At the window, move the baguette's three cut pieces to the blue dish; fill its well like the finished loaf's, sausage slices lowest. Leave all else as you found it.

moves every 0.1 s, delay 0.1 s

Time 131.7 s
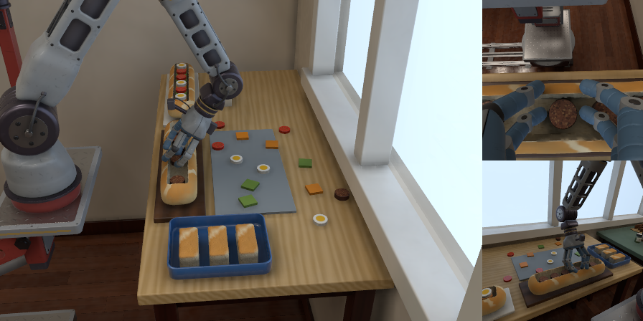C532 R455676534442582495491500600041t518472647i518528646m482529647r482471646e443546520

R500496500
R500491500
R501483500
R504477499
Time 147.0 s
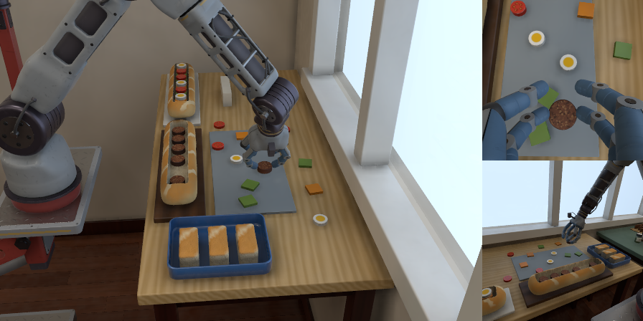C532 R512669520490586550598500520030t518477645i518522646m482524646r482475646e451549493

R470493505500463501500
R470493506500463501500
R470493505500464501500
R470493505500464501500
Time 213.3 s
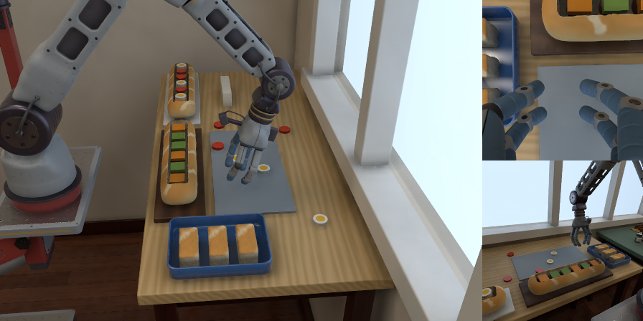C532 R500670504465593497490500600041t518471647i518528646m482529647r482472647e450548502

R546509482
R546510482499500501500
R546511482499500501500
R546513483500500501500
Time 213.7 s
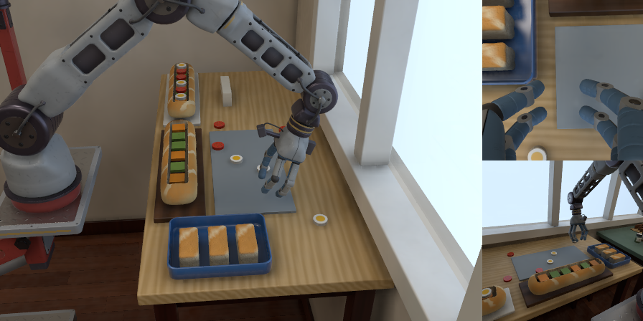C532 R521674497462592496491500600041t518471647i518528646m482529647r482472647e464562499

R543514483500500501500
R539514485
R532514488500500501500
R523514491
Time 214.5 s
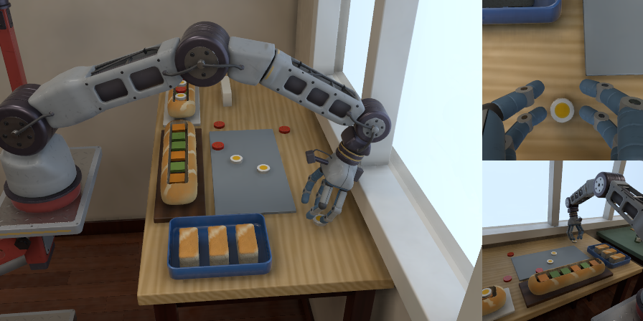C532 R544685487459591497491500600041t518471647i518528646m482529647r482472647e482592493

hold
hold
R500504499t500498500i500502500m500502500r500498500
R500508499
R500510499i500502500
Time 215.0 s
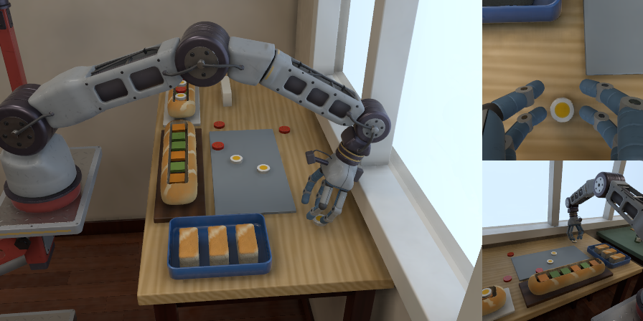C532 R544685487460591497491500600041t518471647i518528646m482529647r482471647e482592493

R500510500
R500507500
R500503500499499500500
hold
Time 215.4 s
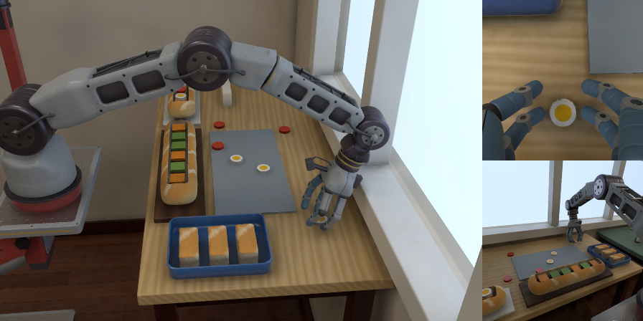C532 R544689487459591497491500600045t518469647i518530646m482530647r482470647e483594493

R500500500500500500500
Rt500502500i500499500m500498500r500502500
Rt500505500i500495500m500495500r500505500
Rt500509500i500492500m500491500r500508500
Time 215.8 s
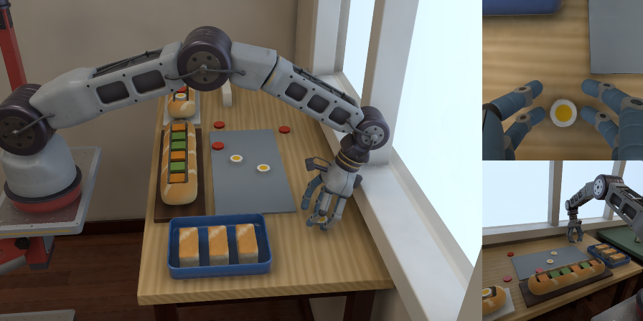C532 R544689487460591496490500600044t518470647i518530646m482530647r482470647e483594493

Rt500511500i500489500m500489500r500511500
Rt500502499i500497499m500497499r500503499
Rt500500499i500498499m500498499r500503499
Rm500498499
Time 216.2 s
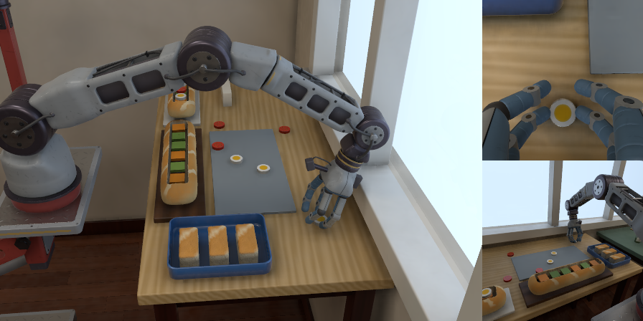C532 R544689487460591496490500600025t518480647i518521646m482523647r482477647e483594493

hold
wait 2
R500497500
R499493501
R493488502
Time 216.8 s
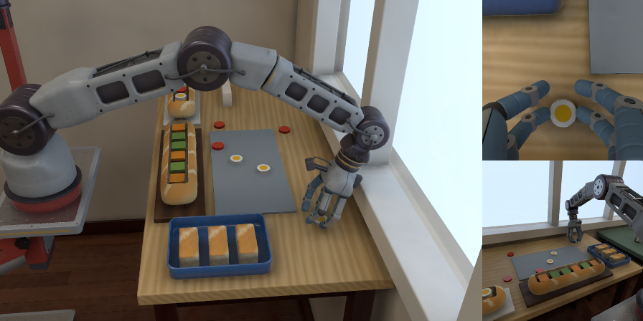C532 R544689487460591496490500600028t518478646i518522645m482524646r482476646e483594493

R486485505
R478482508
R470482511
R463481513
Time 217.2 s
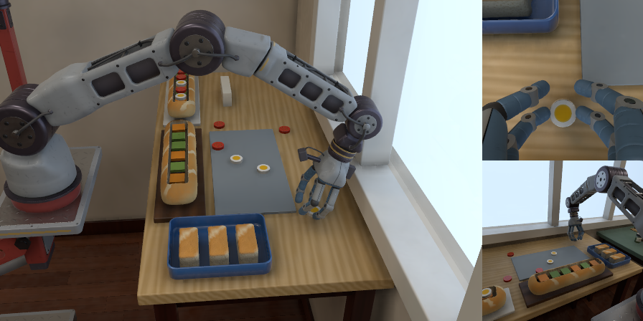C532 R538683489460591496490500600028t518478646i518522645m482524646r482476646e479584495

R458482515
R456482516
R456483516
R456483515
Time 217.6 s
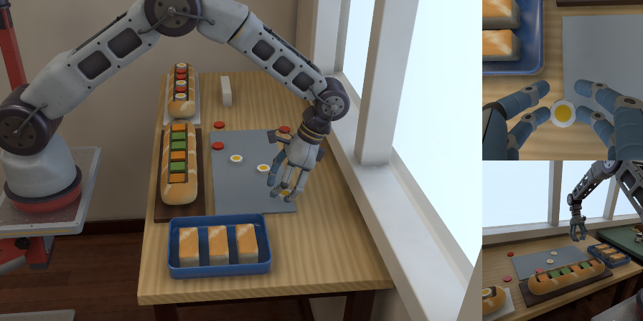C532 R521675495460592496490500600028t518478646i518522645m482524646r482476646e467566498

R456484515
R456485516
R456486516
R457487516
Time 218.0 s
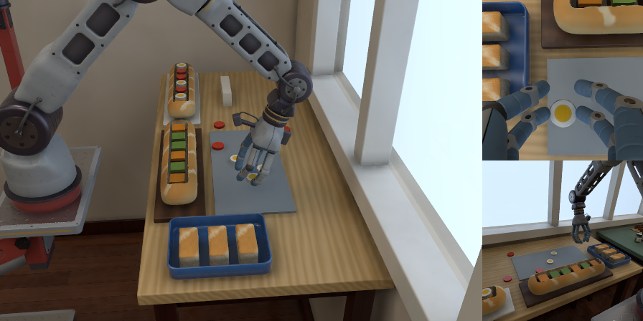C532 R501668502460592496490500600028t518478646i518522645m482524646r482476646e453551501

R460490515
R465493512
R472496510
R480500507
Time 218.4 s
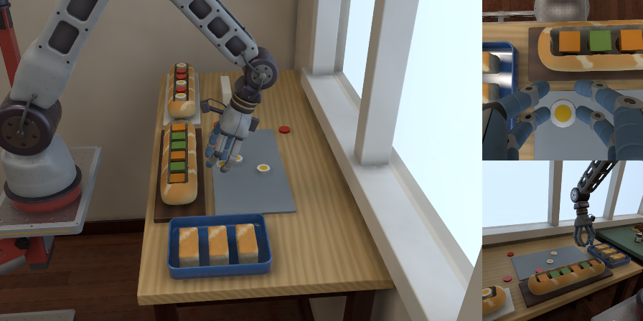C532 R483664509460592496490501600028t518478646i518522645m482524646r482476646e441542504

R488502505
R495502502
hold
hold
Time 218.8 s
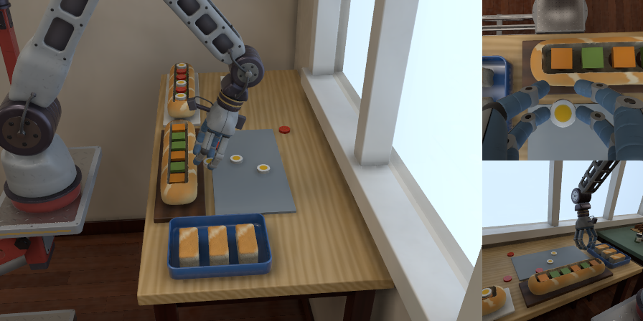C532 R477664511460591496490500600028t518478646i518522645m482524646r482476646e437540505

R500500500
hold
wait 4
R494499500499500500500
R486499499498500500500
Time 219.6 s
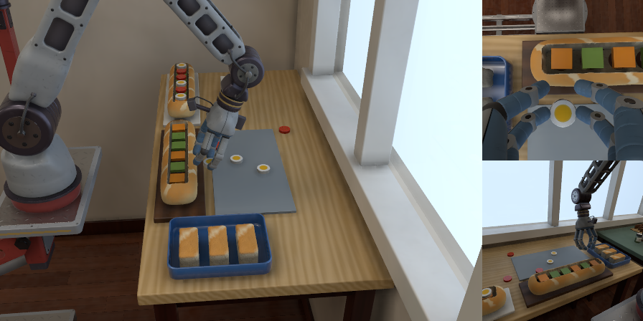C532 R477664511460591496490500600028t518478646i518522645m482524646r482476646e437540505

R477500499496500499500
R470503499494500499500
R464505499493500500500
R464508498493500500500
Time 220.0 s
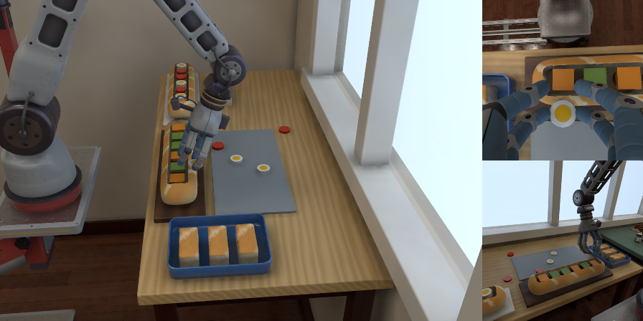C532 R466665510461591489490508599028t518478646i518522645m482524646r482476646e431537506

R474512499495500499500
R486515499
R495512499
R499507500
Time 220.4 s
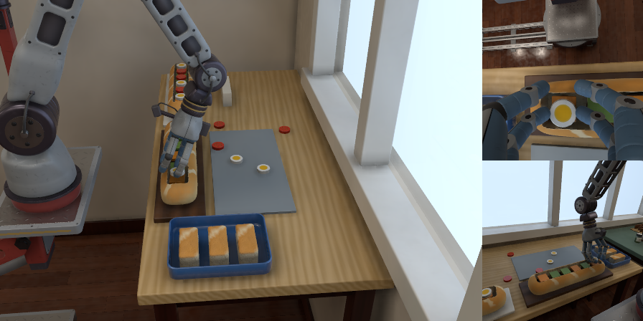C532 R456670509461591484490514599028t518478646i518522645m482524646r482476646e428535508

hold
R500501500
hold
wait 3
Rt500499501i500501501m500499500r500501500
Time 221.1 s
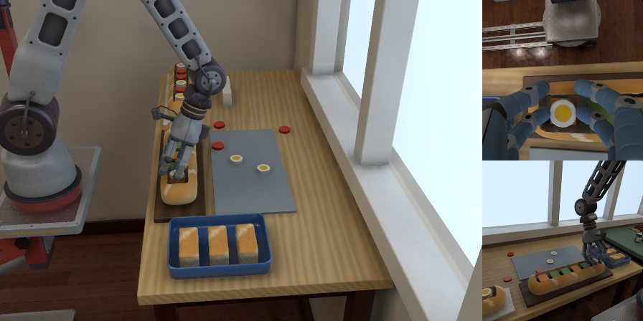C532 R456671509461591484490513599028t518478646i518522645m482524646r482476646e430536508

Rt500497501i500504501m500502500r500498500
Rt500495501i500506501m500504500r500496500
Rt500495500m500504500r500496500
hold
Ri500502500
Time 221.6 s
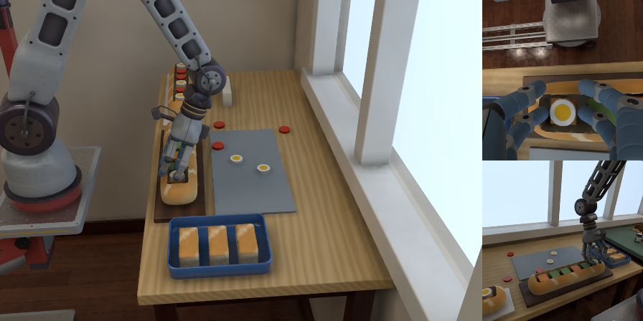C532 R456671509461591484490513599038t518473647i518527647m482527647r482473646e430536508

R500497500
R500492500
R503486502
R508483505
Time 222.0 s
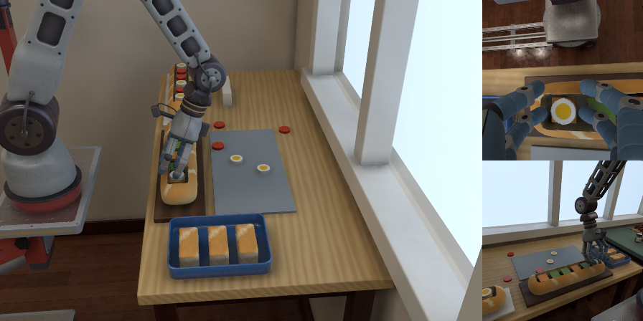C532 R456669510461591484490513599040t518472646i518528647m482528647r482472646e428535508

R519489511501500501500
R531499517502500501500
R540507521503500501500
R543509523503500500500
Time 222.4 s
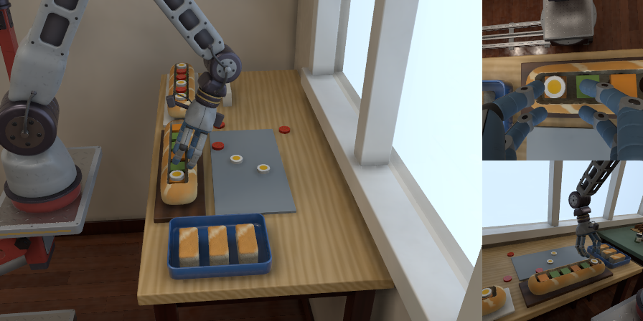C532 R467666515460591486490511599040t518472646i518528647m482528647r482472646e430537509

R544512524503500500500
R543513524504500500500
R544514524504500500500
R543515524503500500500
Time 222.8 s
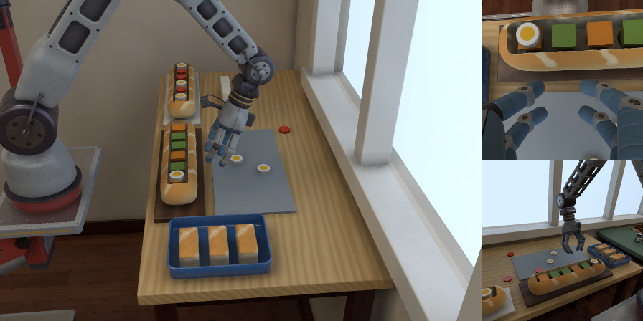C532 R486671526460591490490506599040t518472646i518528647m482528647r482472646e445546514

R541516522503500500500
R539516521503500500500
R533516518503500499500
R526515515
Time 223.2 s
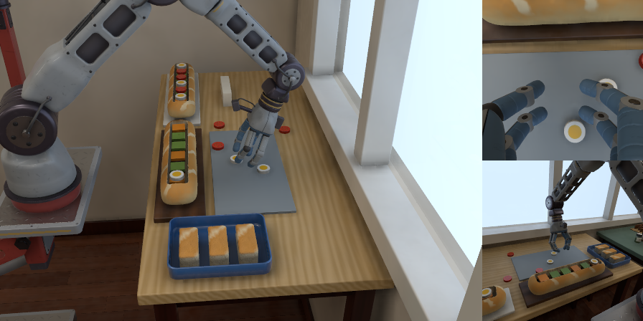C532 R504677535459591494490502599040t518472646i518528647m482528647r482472646e458559519

R518512510502501500500
R511510506
R505506502
hold
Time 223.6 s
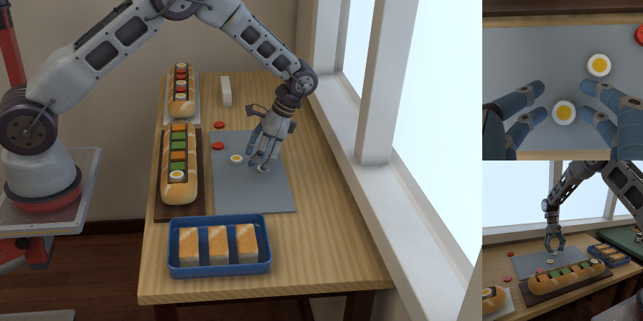C532 R511682539459591496491500600040t518472646i518528647m482528647r482472646e465567521

hold
hold
R501503500t500498500i500502500m500503500r500497500
R503507500
R502510500t500498500i500502500m500502500
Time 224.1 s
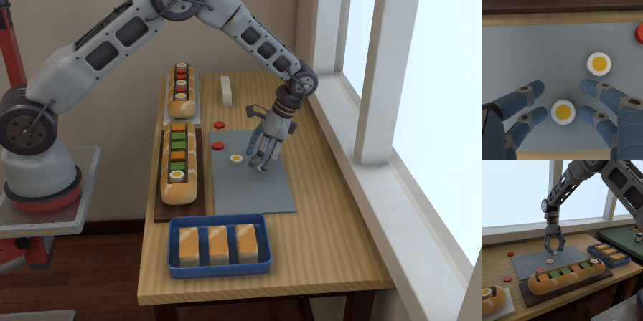C532 R511683539459591496491500600041t518471646i518528647m482528647r482472646e465568521

R501510500
R500507500
hold
hold
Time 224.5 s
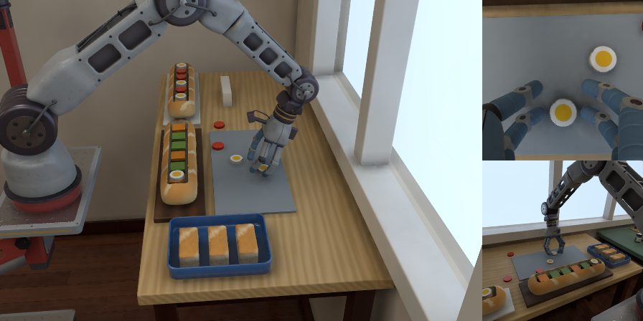C532 R512687539459591496491500600044t518470646i518530647m482530647r482469647e467570522

hold
R500499500500499500500t500503500i500497500m500496500r500503500
Rt500507500i500493500m500493500r500507500
R500500500t500510500i500490500m500490500r500510500
Rt500502500i500498500m500498500r500501500
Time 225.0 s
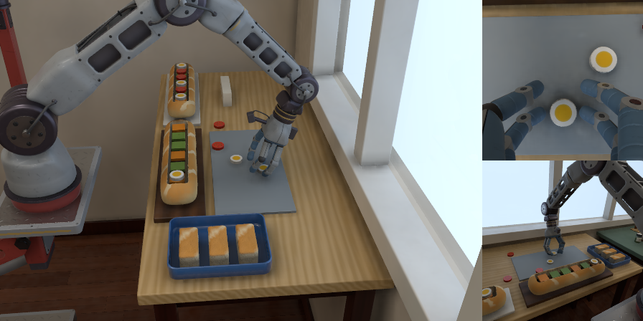C532 R512687539459591496490500599040t518472647i518528647m482528647r482472647e467570522

Rt500502499i500497499m500496499r500503499
hold
Rt500503499i500496499m500495499r500505499
Ri500497500
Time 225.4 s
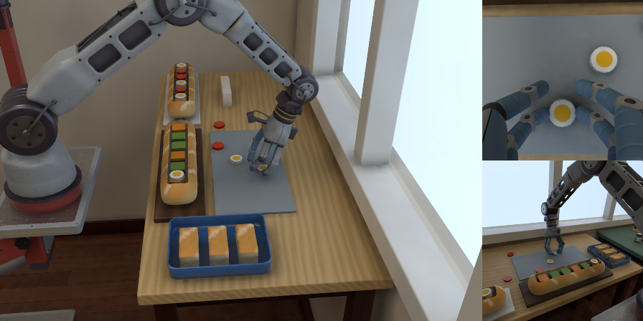C532 R512687539459591496490500599029t518477646i518522646m482523646r482476646e467570522

Rt500501500
hold
R500497500
R500494501
R495489504
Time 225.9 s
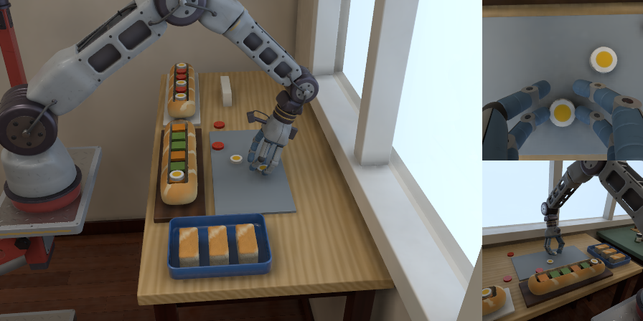C532 R512686539459591496490500599025t518479646i518520646m482523646r482476646e467570522

R489484509
R482480517
R475480523
R468479529
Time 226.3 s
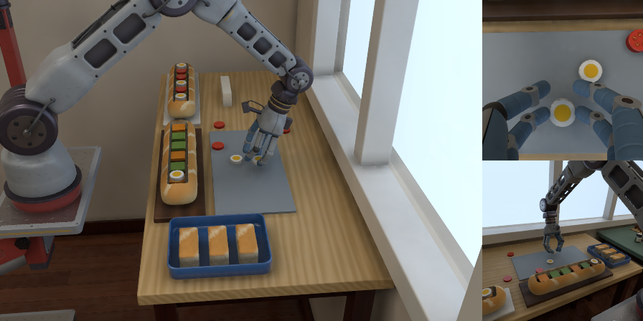C532 R507680543459591496490500599025t518479646i518520646m482523646r482476646e462565523

R464479532
R463479533
R462480534
R463482533
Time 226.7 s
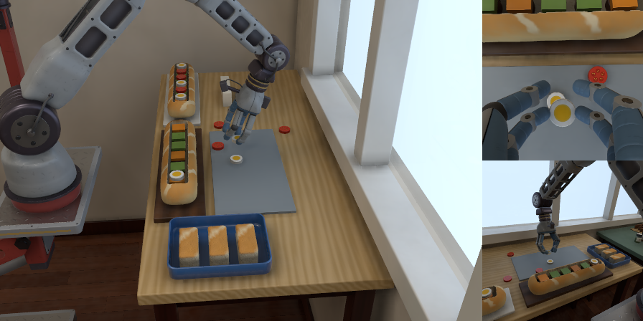C532 R492671557460591496490500599025t518479646i518520646m482523646r482476646e451555529

R464484532
R469488528
R474492523
R482497517
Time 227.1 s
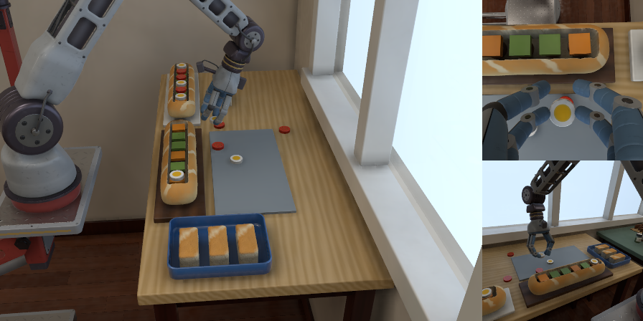C532 R477664570460591495490500599025t518479646i518520646m482523646r482476646e440549534

R488501511
R494503505
hold
hold
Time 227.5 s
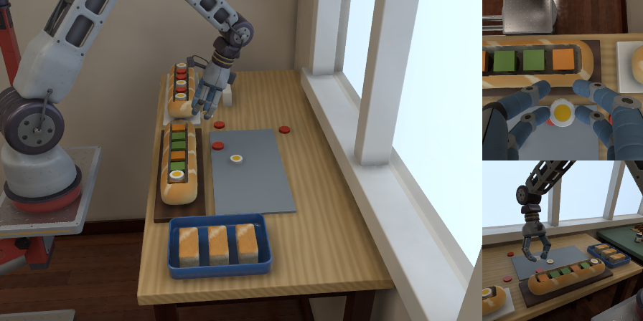C532 R471664576460591496490500599025t518479646i518520646m482523646r482476646e437548536

hold
hold
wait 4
R494499499501501500500
R486499498503501500500
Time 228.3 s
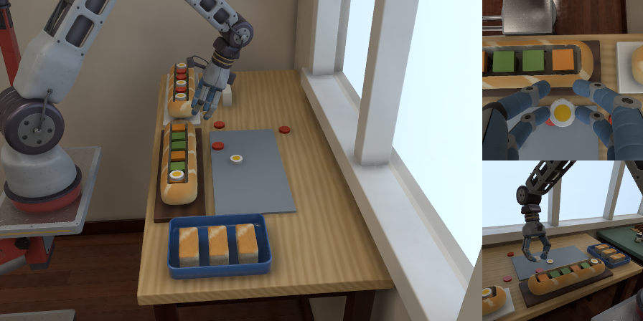C532 R471664576459591496490500600025t518479646i518520646m482523646r482476646e437548536

R478500497505500500500
R471502496506500500500
R466505495506500500500
R466508495507500501500
